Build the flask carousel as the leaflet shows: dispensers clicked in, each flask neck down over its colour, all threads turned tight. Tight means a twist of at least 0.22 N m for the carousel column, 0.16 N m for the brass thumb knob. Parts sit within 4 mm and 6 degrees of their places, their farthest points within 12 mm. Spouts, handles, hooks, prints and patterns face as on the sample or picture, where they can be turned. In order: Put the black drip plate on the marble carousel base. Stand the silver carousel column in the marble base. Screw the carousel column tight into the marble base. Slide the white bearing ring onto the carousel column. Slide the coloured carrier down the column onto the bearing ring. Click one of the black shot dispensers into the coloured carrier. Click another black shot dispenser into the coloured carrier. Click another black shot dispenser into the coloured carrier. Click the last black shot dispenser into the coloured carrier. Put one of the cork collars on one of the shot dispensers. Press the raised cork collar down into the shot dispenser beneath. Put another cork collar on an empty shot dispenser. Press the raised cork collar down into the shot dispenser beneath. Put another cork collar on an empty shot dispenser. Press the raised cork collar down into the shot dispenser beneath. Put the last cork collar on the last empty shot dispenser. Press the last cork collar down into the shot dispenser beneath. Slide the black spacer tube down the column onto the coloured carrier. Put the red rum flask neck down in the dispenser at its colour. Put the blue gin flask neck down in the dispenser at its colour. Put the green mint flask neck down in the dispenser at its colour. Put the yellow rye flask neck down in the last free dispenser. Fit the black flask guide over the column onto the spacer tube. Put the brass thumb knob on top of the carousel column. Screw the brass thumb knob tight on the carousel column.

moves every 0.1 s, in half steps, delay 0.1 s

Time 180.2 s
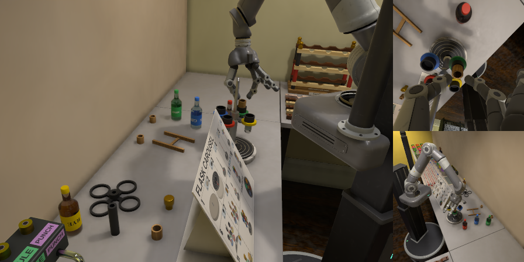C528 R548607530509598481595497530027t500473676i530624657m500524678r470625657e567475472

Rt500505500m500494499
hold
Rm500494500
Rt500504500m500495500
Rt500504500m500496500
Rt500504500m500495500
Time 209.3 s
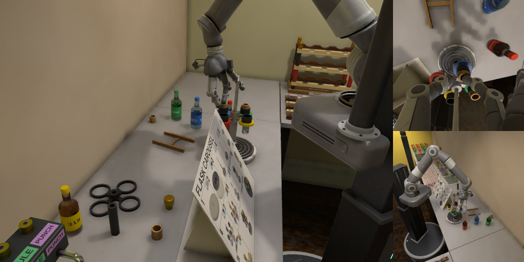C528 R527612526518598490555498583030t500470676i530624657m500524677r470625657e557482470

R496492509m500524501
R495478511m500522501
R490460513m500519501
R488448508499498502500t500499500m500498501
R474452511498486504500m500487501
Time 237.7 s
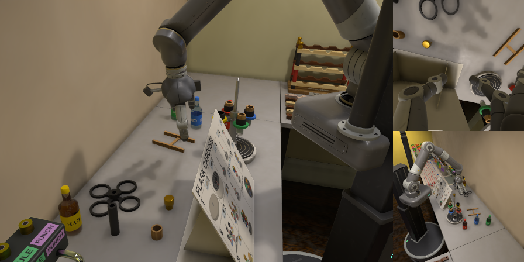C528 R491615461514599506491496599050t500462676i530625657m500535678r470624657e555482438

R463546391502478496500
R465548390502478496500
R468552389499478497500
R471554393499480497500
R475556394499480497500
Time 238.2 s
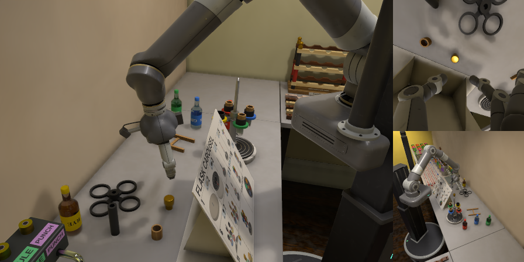C528 R483627433516598509472496596050t500462676i530625657m500535678r470624657e547493427

R477558395499480497500
R483556406499486497500
R488550424500492500500
R494538448
R497524471
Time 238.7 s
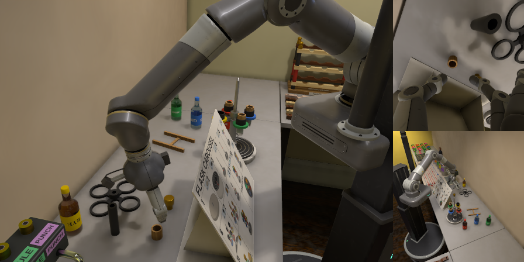C528 R478643407518598512459496591050t500462676i530625657m500535678r470624657e540512413

R498510488
hold
hold
R501500503
hold
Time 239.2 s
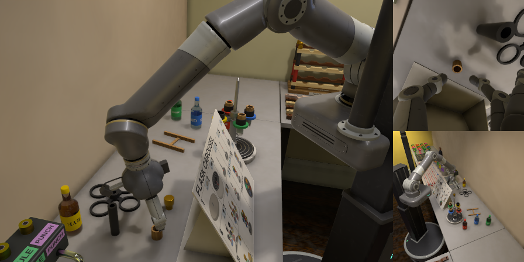C528 R477645405517598512459496591050t500462676i530625657m500535678r470624657e540513412

hold
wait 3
R500512500
R501524498501500498500
R501536498
R501542498
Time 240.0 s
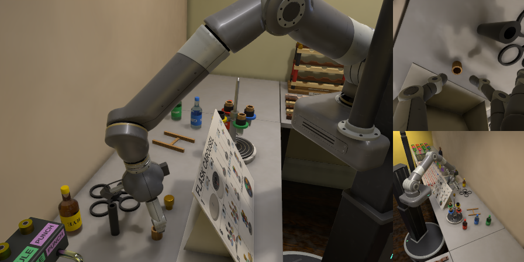C528 R477647405518598512459496591050t500462676i530625657m500535678r470624657e539515412

R502536501
R504526502
R502514501
hold
hold
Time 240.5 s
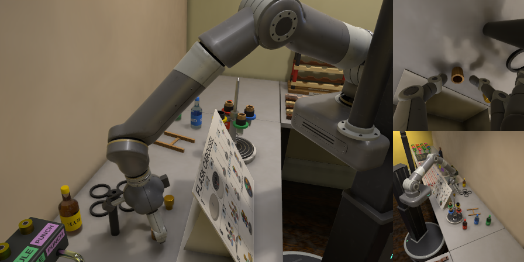C528 R478656405518598512459496591050t500462676i530625657m500535678r470624657e536521411

hold
R500498500498498499500t500509500m500491500
Rt500512500m500487500
R500500500t500513500m500487500
Rt500513500m500487500
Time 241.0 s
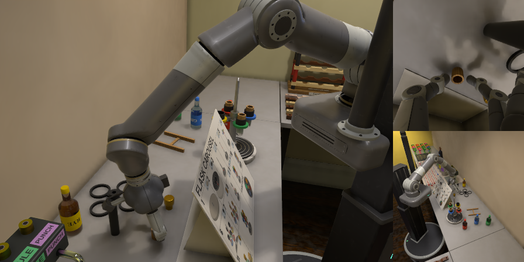C528 R478656405518598511458497591033t500470676i530625657m500526679r470624657e536521412

Rt500503499m500498499
Rt500506497i500496503m500488495r500497503
Rt500513494i500493506m500476489r500493506
Rt500518493i500493506m500470487r500493506
R502496501i500492506m500472488r500492506
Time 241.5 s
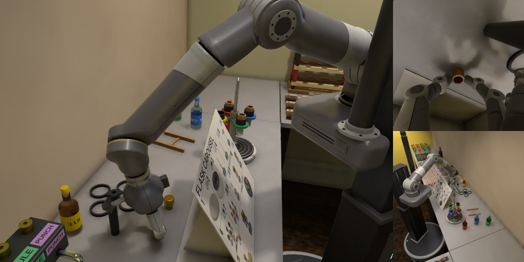C528 R478656405518598512458497591023t500475675i530620661m500522678r470620661e536521412

R502486501t500518493i500492506m500472488r500492506
R499474502i500492506r500492506
R501464509i500492505r500492505
R500456522i500492505r500492505
R500448548500498500500i500492505r500493504
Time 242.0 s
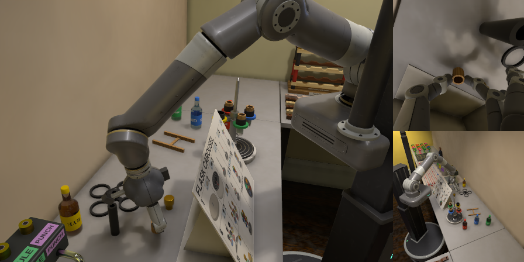C528 R478648408518598511458497591023t500475675i530607670m500521677r470607670e538515414

R502440572500494500500i500492505r500493504
R505434591500492500500e519442538
R508432601500490500500i500497501r500495502
R512434602501488498500
R515436604501488498500i500499500r500496502
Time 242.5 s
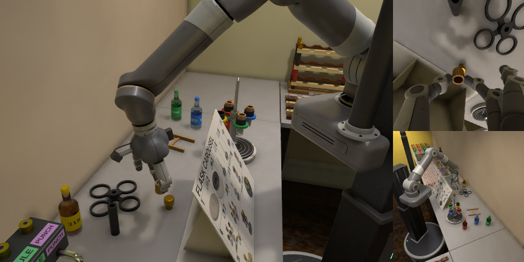C528 R479630432516598512451497587023t500475675i530599675m500521677r470598675e544499425

R521440606501488498500t500518493i500497501r500496502
R525440606501488498500
R530444606501488498500i500496501
R532446604500488500500
R539450605502488501500
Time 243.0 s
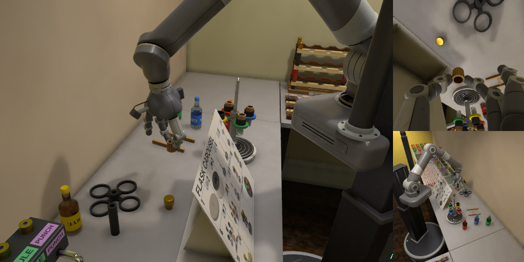C528 R486614462514598514441497581023t500475675i530594676m500521677r470595676e553484440

R543454605503488499500
R548458602501490498500
R555462603501490498500
R564466600501488498500
R570472596501488498500
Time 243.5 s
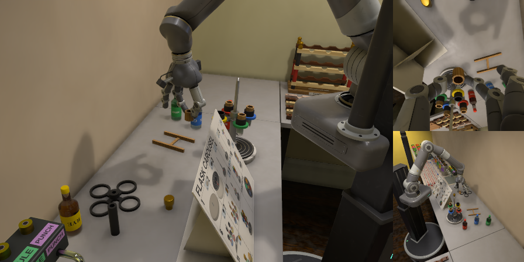C528 R501603491513598516432497573023t500475675i530594676m500521677r470595676e565474452

R577482591501490498500
R582490584501490498500
R578500567
R569510548503496499500
R545522527e505496504
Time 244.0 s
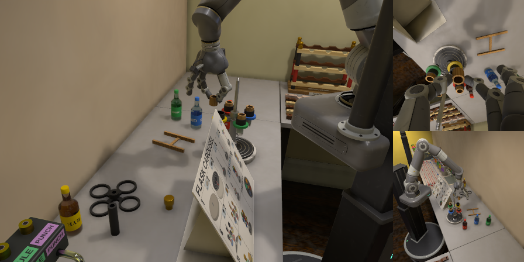C528 R520601510512598517427497568023t500475675i530594676m500521677r470595676e574468459

R522528514500500500500e488504502
R507530503
R502526501
R500514500
R500504500
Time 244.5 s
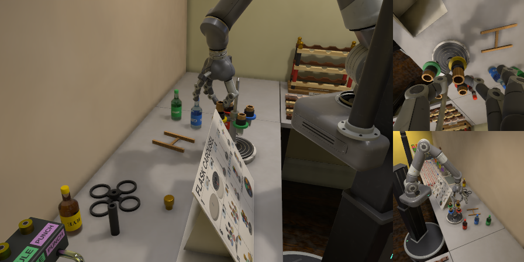C528 R525608513512598517426497568023t500475675i530594676m500521677r470595676e572469461

hold
hold
R501504498
R501510498501500498500
R501512498
R500512500
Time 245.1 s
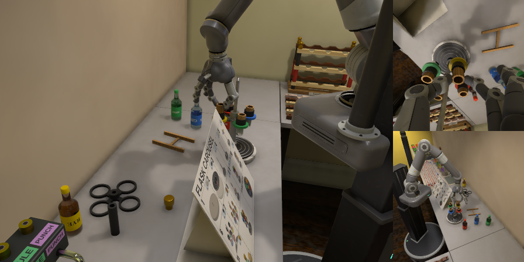C528 R525610513513598518426497568023t500475675i530594676m500521677r470595676e571470461

R500510500
R500510500
R500512500
R500512500
R502506501
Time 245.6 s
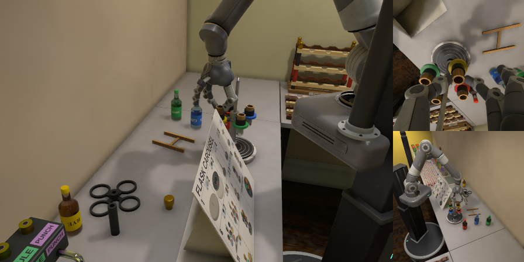C528 R525612513513598518426497568023t500476675i530594676m500522677r470595676e569471461

R502502501
R502500501
hold
hold
hold
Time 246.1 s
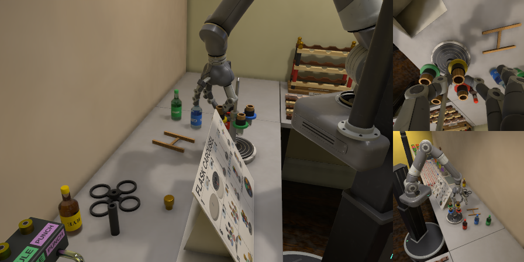C528 R525612513513598518426497568023t500476675i530594676m500522677r470595676e569471461

Rt500509497m500485495
R500502500500498500500t500501500m500499500
Rt500498500m500501500
R502500501t500497500m500502500
R502496501t500497500m500502500
R500488500500502500500i500502499m500503500r500502499
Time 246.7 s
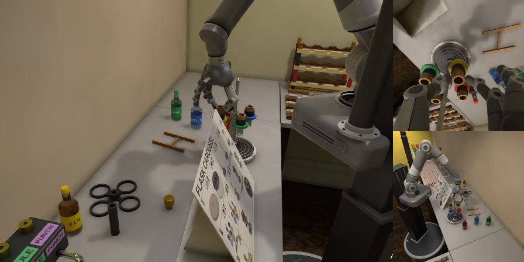C528 R525612513513598518426497567028t500473675i530594676m500525678r470595676e569471461

R500482500t500498500i500504498r500504498
R500480500t500499500i500516492r500515492
R499482502i500520489m500501500r500517490
R499486502t500499500r500516490
Ri500515490r500515489
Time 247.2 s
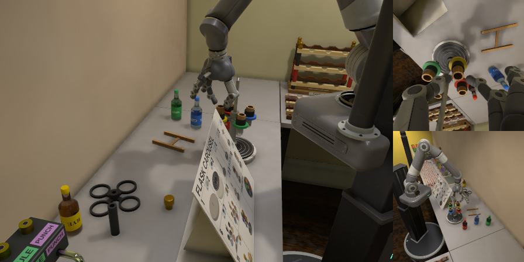C528 R525607513513598518426497568033t500471675i530613666m500527678r470612667e573469460

Ri500511492r500512491
Ri500508494r500508493
hold
Rt500503501i500501499m500496500r500502498
Rt500504501m500495500
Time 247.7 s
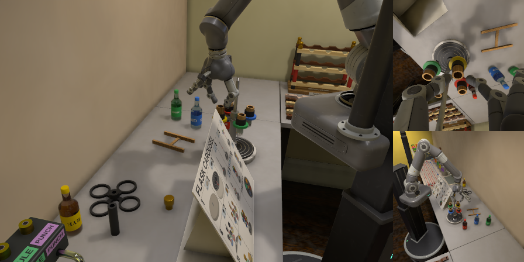C528 R525607513513598518426497568034t500470675i530623658m500527678r470623658e573469460

Rt500504500m500495500
R500500500500498500500t500505500m500495500
Rt500506500m500495500
Rm500495500
Rt500505500m500495500
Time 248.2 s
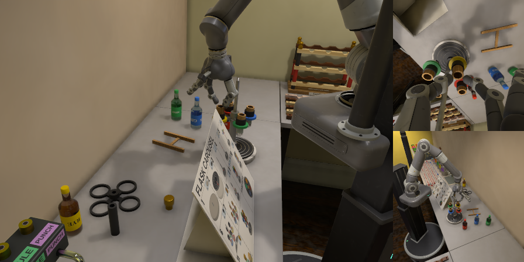C528 R525607513513598518426497567019t500477676i530623659m500520678r470625657e573469460

Rt500505500m500495500
Rt500505500m500495500
R500504500t500501500m500499500
R500510500500502500500t500508497i500500499m500487495r500497503
R502514501t500505498i500498501m500492497r500495505
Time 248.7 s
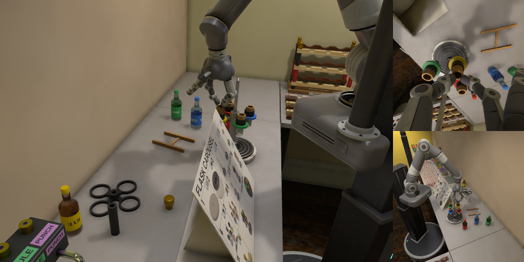C528 R525608513513598518426497567005t500483676i530622659m500512677r470624657e572470460

R502516501i500498501m500493498r500494505
R500516500t500503499i500501500m500497499
R499522502i500502498m500495498r500497502
R499524502t500503500i500501499m500494498r500494504
R497526501t500504499i500497502m500493497r500493505
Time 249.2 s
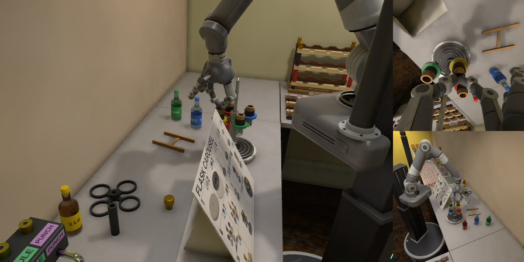C528 R525611513513598518426498568000t500488673i530618663m500507676r470617663e570471461

R497524501i500493505m500492497r500492505
R497522501t500505498i500493505m500491496r500493505
Ri500493505r500493504
Rt500505499i500493504m500490495r500494504
R497508501t500505499i500494503r500495503
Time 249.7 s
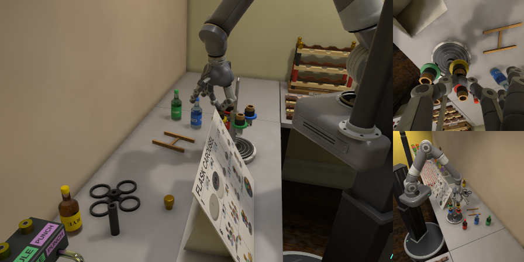C528 R525613513514598517426498568000t500489672i530610669m500507675r470606670e568472461

R497500501t500505498i500496502m500489494
R500492500t500506497i500496502m500488494r500498501
R500486500t500504498i500492504m500492496r500494503
R502488501t500499500i500491504m500501500r500491504
Rt500491502i500523484m500508503r500523484
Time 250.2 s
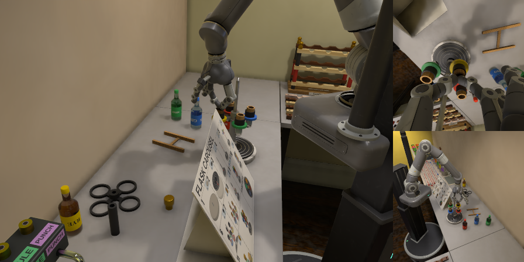C528 R525610513513598518426498567000t500487673i530598674m500507675r470598675e571471461

Rt500494502i500522486m500505502r500523486
Rt500499500i500515491m500497499r500515490
Rt500514494i500498502m500478489r500498501
Rt500526487i500492506m500462476r500494505
Rt500527485i500492506m500463473r500492505
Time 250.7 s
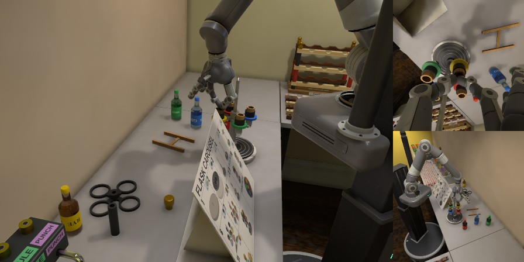C528 R525610513513598518426498568000t500487673i530615665m500504674r470616664e571470461

Rt500523487i500493505m500468477r500492505
R498490499t500515491i500498501m500476484r500497502
R498478499t500496498i500507495m500501497r500508495
R497468497t500478502i500513490m500527504r500514490
R496460494t500474503i500513489m500534506r500513490
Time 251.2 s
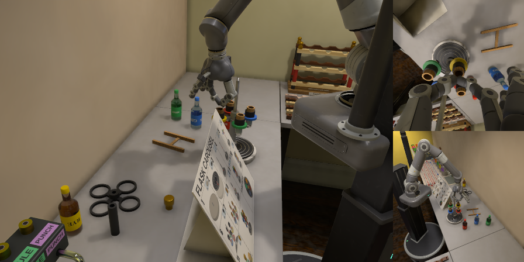C528 R525606513513598518426497568004t500482672i530616664m500509673r470617664e573469460

R479464487t500479503m500528505
R461476475t500489502m500513502
R437488459500500500500t500497501m500503500
R421496441499502502500
R416504431497504503500m500499500
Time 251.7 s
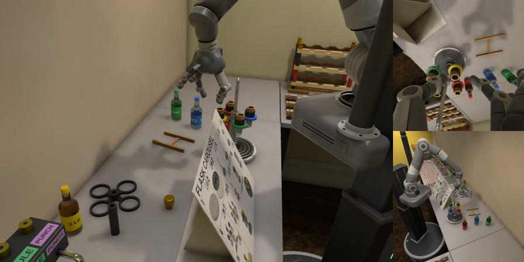C528 R514600505512598518426497568050t500462675i530624657m500536678r470623659e573469458

R414508425495504507500t500501500m500499500
R416512422495504507500m500498500e461524473
R420514417495504507500t500502501
R423518414494504508500
R428520414494504508500t500501500
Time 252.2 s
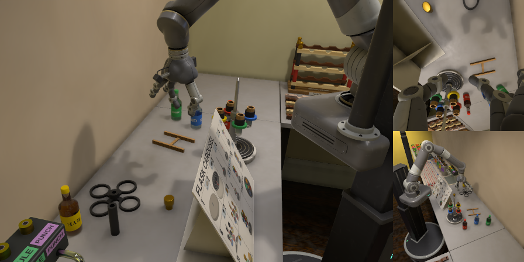C528 R488603481508599513430496571047t500464676i530624657m500534678r470623659e560477450

R432522413495506507500t500501500m500499500
R434524410495506507500
R437528407492504508500
R441528406492504508500
R444530405494506508500
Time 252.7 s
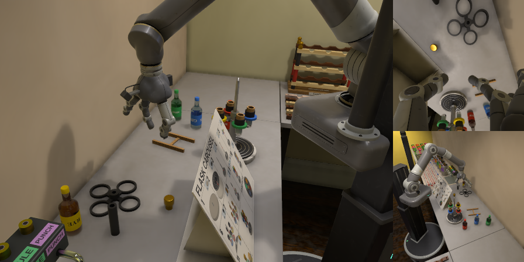C528 R470611455503600507434497575045t500464676i530624657m500533678r470623659e550487442

R447532404494504508500
R450534401495504507500
R455534401495504507500
R457536400496502505500
R459538401
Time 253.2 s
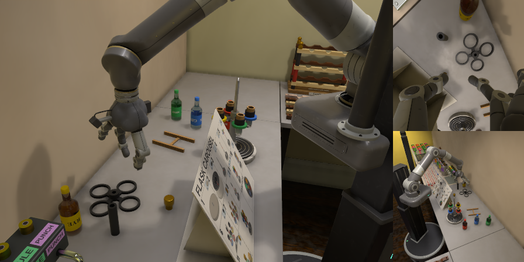C528 R456620427499600503437497578045t500465676i530624657m500533678r470623659e541499431

R466540410
R474536422
R484528446
R492520468
R497510486
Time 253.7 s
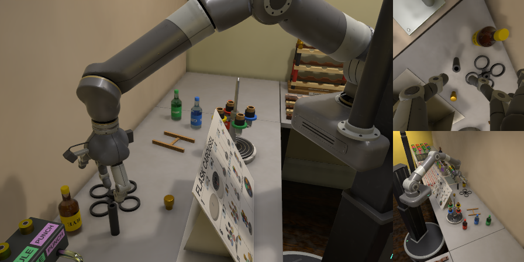C528 R450629409498600503437496578045t500465676i530624657m500533678r470623659e536512422

hold
hold
hold
R497512501
R498526499499502502500
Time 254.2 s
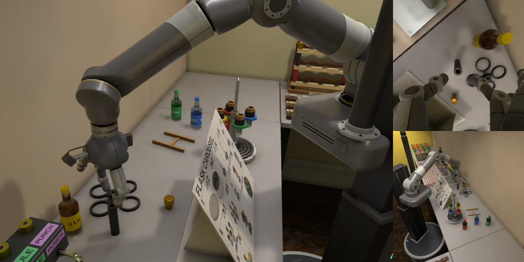C528 R450630408498600503437496578045t500465676i530624657m500533678r470623659e536512422

R498536499
R498540499
R497538501
R498528499e495518491
R502514501
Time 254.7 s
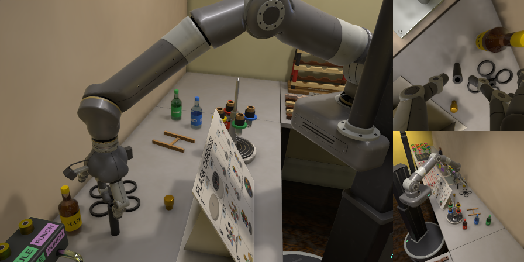C528 R449641408498600503438496578045t500465676i530624657m500533678r470623659e533519421

hold
hold
hold
Rt500504500m500495500
R500500500500498500500t500512500m500488500
Rt500512500m500488500
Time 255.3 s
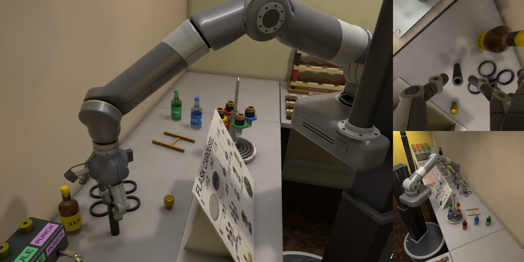C528 R449641408497600503438496578041t500466676i530624657m500531678r470623659e533519421

R500500500t500512500m500487500
Rt500502499m500498499
Rt500506498i500499501m500490496r500500499
Rt500513495i500497503m500480491r500497503
Rt500519492i500494505m500471487r500493506
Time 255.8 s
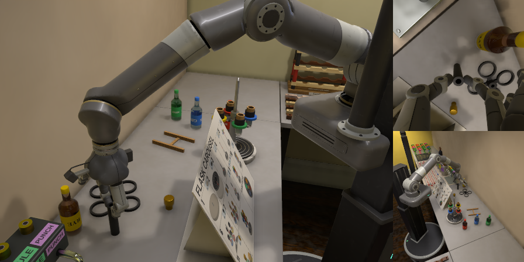C528 R449641408497600503437496578020t500476676i530624657m500520678r470623659e533519421

R500496500t500518493i500492506m500474488r500492506
R500486500t500518493i500492506m500474488r500492506
R501472503i500492506r500493505
R502460510i500492505r500493505
R506452522i500492505r500494504
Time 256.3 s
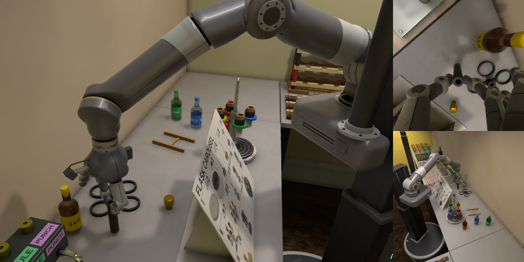C528 R449638408497600503437496578016t500478675i530614665m500518677r470612668e534517421

R515444547i500492505
R527438572500498500500
R536432586500490500500i500494504r500499501
R545430590501480498500i500493504r500498501
R551432591501476498500i500493504r500499500
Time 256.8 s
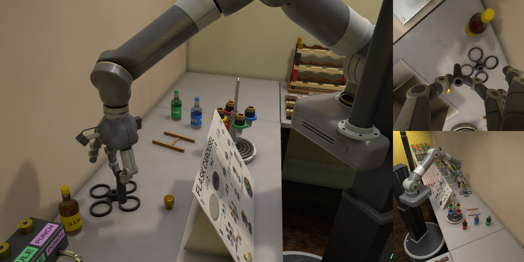C528 R454622423496600502434496575016t500478675i530604671m500518677r470606672e540501429

R556434590501474498500i500493504r500501499
R560434590499472497500r500499501
R562436586499472497500r500496502
R563438587501472498500i500499500r500498501
R567440584501472498500m500474489r500501499
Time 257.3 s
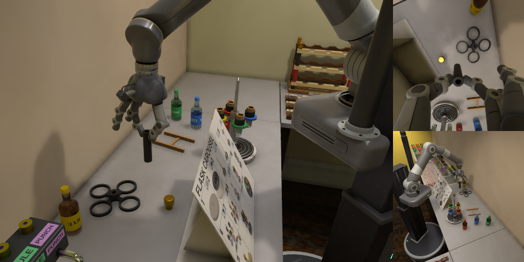C528 R471602450496600501416496554016t500478675i530595677m500518677r470602674e559477448

R569440583502472496500r500499500
R571440584502472496500
R572440582501472498500
R575440581501474498500r500496502
R577442580501482498500
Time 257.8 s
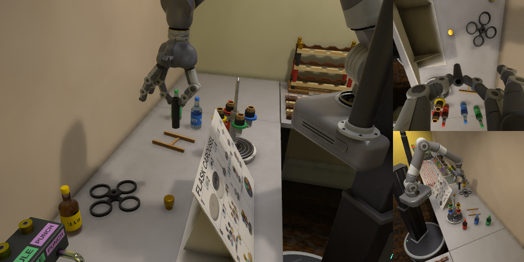C528 R489587471495600500405496532016t500478675i530594676m500518677r470601674e576467456

R576444577501490498500
R578444578
R580444579
R581444577
R581444575
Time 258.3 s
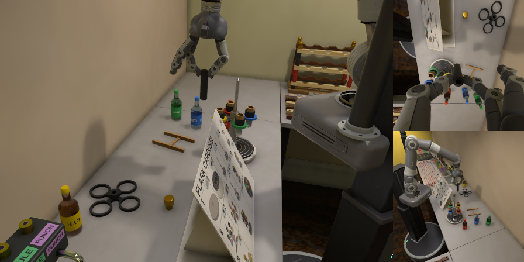C528 R513570495495600500403495523016t500478675i530595676m500518677r470598675e601459458

R584446574
R584448574
R576456566
R564468555
R542490535
